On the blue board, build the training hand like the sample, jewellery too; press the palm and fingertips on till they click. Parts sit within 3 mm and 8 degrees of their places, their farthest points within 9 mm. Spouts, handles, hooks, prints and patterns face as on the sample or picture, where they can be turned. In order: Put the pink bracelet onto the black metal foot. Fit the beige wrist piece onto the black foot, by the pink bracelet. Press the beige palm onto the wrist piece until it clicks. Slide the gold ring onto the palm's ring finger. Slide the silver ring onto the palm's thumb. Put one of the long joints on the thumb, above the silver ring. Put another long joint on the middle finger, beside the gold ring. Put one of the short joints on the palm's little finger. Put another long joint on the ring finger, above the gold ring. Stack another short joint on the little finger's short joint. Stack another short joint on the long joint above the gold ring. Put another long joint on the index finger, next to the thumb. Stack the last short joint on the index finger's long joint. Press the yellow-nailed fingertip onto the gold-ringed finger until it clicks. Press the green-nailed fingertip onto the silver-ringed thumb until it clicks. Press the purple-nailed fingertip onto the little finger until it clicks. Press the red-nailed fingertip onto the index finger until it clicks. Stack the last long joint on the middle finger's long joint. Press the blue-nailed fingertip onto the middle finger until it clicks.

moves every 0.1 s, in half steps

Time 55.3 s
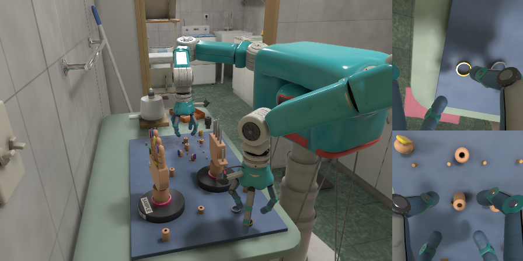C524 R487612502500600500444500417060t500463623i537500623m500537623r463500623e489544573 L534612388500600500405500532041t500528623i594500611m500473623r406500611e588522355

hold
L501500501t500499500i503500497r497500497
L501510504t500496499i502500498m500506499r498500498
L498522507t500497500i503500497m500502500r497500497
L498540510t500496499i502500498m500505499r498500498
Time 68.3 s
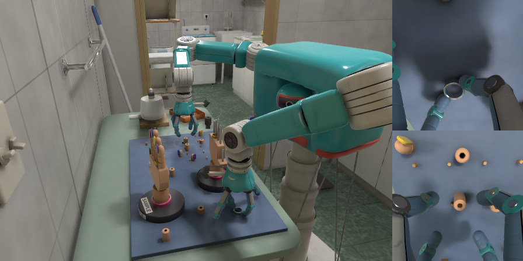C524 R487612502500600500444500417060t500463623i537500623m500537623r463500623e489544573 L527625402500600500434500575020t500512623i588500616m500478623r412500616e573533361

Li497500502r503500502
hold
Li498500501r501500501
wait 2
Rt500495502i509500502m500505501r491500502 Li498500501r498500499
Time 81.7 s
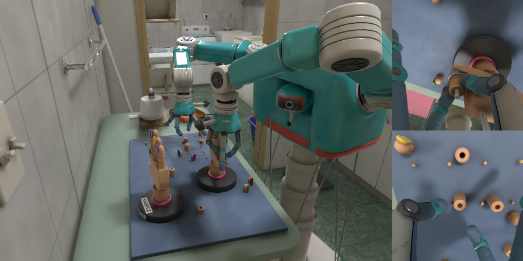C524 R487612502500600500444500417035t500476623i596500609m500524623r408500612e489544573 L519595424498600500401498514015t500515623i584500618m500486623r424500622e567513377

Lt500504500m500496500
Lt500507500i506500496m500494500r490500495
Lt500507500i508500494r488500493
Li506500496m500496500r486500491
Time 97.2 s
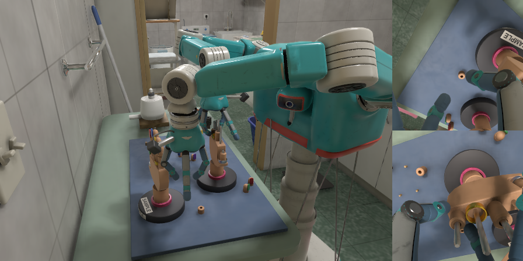C524 R513587446501600500426501433027t500479623i592500612m500520623r412500615e493531516 L494588386500600501400500493030t500522623i596500608m500479623r404500608e565522373

R503480500m500502500r492500494
R500460500
R496434501i503500497
R479426501t500497500m500503500r499500499
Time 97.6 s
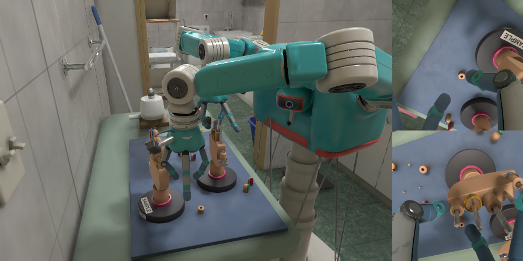C524 R512579446501600500426501433029t500479623i593500611m500522623r405500610e494527516 L494588386500600501400500493030t500522623i596500608m500479623r404500608e565522373

R445450497r499500499
R417486496
R408524496
R412550497500500503500r498500498
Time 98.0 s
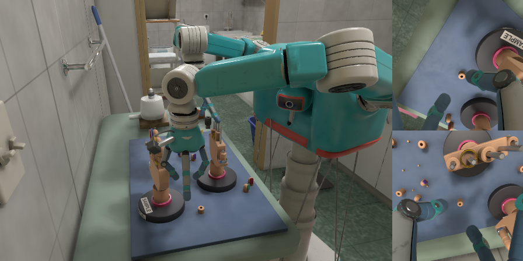C524 R496575445501600500426501433035t500476623i593500611m500524623r405500610e493528517 L494588386500600501400500493030t500522623i596500608m500479623r404500608e565522373

R422566496e493534498
R434576497500502503500
R449586498
R467594500
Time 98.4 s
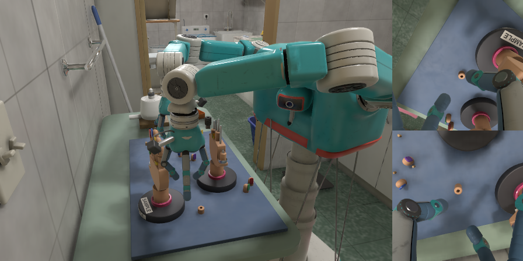C524 R481592445500600501425500434035t500476623i593500611m500524623r405500610e491537516 L494588386500600501400500493030t500522623i596500608m500479623r404500608e565522373

R486594500
R497580500
R503554500
R503528500
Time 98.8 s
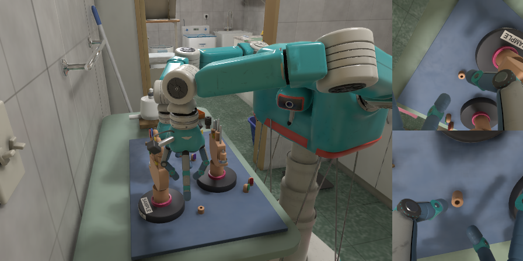C524 R479610445500600501425500434035t500476623i593500611m500524623r405500610e491547515 L494588386500600501400500493030t500522623i596500608m500479623r404500608e565522373

R501510501
R501500501
hold
hold
R501506501i503500497
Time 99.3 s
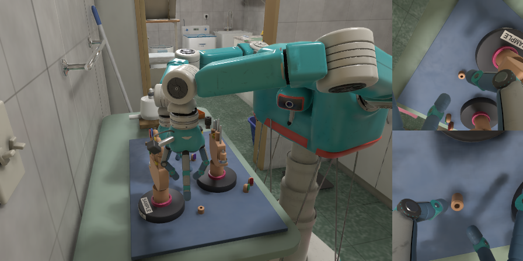C524 R479612445500600500425500434035t500476623i593500611m500524623r405500610e491548515 L494588386500600501400500493030t500522623i596500608m500479623r404500608e565522373

R501516501t500504499i502500498m500495499r499500499
R501528501499500499500t500502500i503500497m500498500
R500534503i503500497m500497499e500518497
R500528503t500505499i502500499m500493498r501500500e501512499
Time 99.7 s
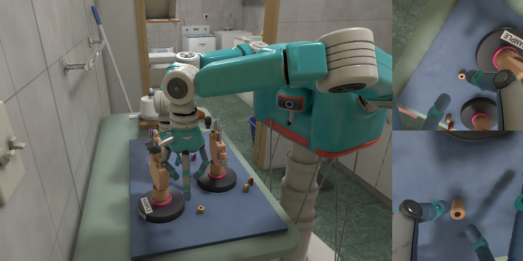C524 R479618445500600500425500434030t500478623i593500612m500522622r406500610e491552515 L494588386500600501400500493030t500522623i596500608m500479623r404500608e565522373

R501518501t500504501i504500497m500497501r498500498e501506499
R503508500e501506499
Rt500503501m500499502
Rt500505500m500496501
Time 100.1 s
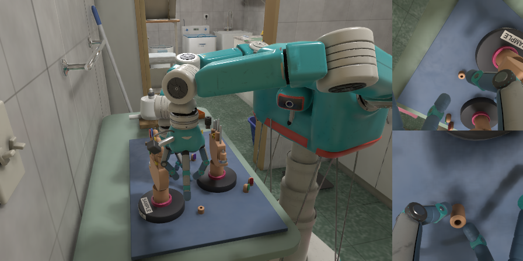C524 R479621445500600500425500434023t500482623i595500610m500519623r407500611e491553515 L494588386500600501400500493030t500522623i596500608m500479623r404500608e565522373

R501498501t500506500m500495500
Rt500506500m500494500
Rt500506500m500494500
R501494501t500503498m500495497
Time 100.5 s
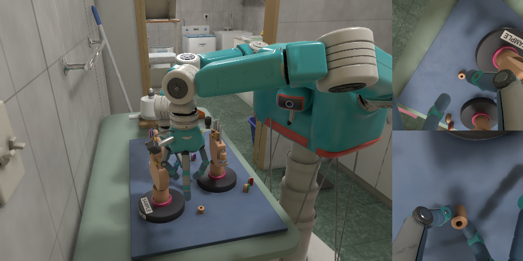C524 R479621445500600500425500434014t500488624i595500610m500515625r407500611e491553515 L494588386500600501400500493030t500522623i596500608m500479623r404500608e565522373

R501484501t500505496i499500500m500490494r499500499
R503468500t500509494i496500503m500485491r502500502
R506446500i494500505m500487493r505500504
R508424500i495500504r505500504
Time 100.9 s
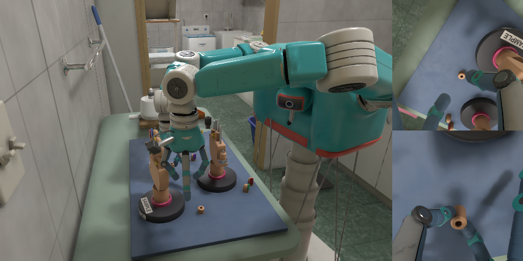C524 R479615445500600500425500434012t500488623i589500614m500513623r409500613e491550516 L494588386500600501400500493030t500522623i596500608m500479623r404500608e565522373

R516406499i497500502r505500504
R524396499i497500502r504500503e501440501
R535396497r503500502
R543398496i497500502
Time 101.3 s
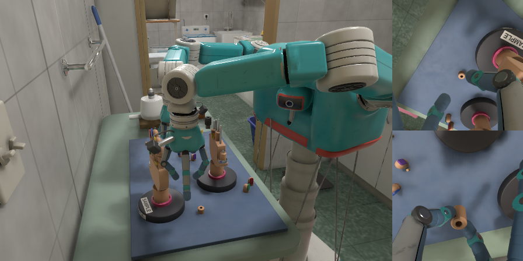C524 R484593444500600500425500434012t500488623i586500617m500513623r414500617e491537517 L494588386500600501400500493030t500522623i596500608m500479623r404500608e565521373

R555404495
R564410495r502500501
R572418492501498499500
R580424491r503500501e523452484
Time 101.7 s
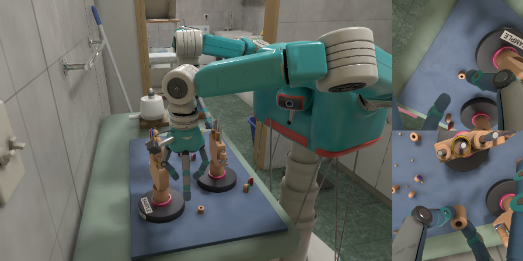C524 R497574443500600500425500434012t500488623i583500619m500513623r416500618e494527515 L494588386500600501400500493030t500522623i596500608m500479623r404500608e565522373

R582436491r503500502e525454482
R577452494r504500502
R554480496
R530504497
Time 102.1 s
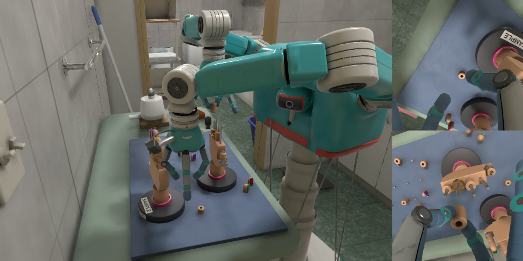C524 R512564441501600500426500433012t500488623i583500619m500513623r421500620e498520511 L495588386500600501400500493030t500522623i596500608m500479623r404500608e565522373

R513508499r502500501
hold
R501498501
hold
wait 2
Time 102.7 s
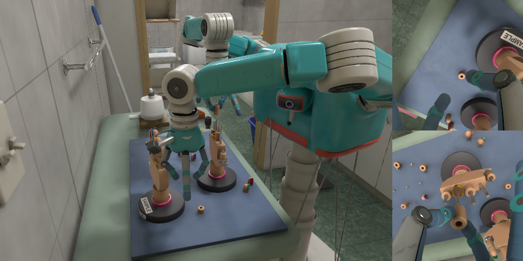C524 R514566441501600500426501433012t500488623i583500619m500513623r423500621e498520511 L494588386500600501400500493030t500522623i596500608m500479623r404500608e565522373

R500498500
hold
hold
hold
R503508503
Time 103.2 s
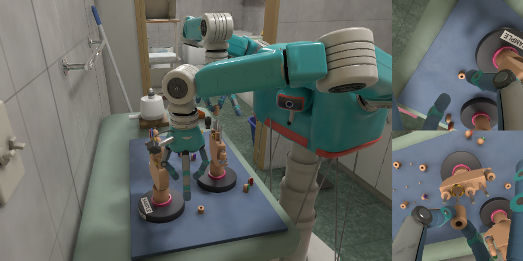C524 R514566441501600500426501433012t500488623i583500619m500513623r423500621e498521511 L494588386500600501400500493030t500522623i596500608m500479623r404500608e565522373

R503518503501500499500
R503520503502500496500
R501516501
R501518501
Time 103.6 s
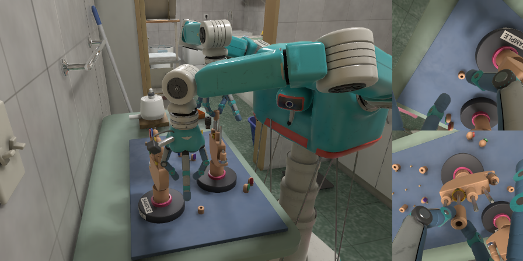C524 R514570441503600501426503433012t500488623i583500619m500513623r423500621e497523511 L494588386500600501400500493030t500522623i596500608m500479623r404500608e565522373

R501522501
R503532500
R501540501
R501540501
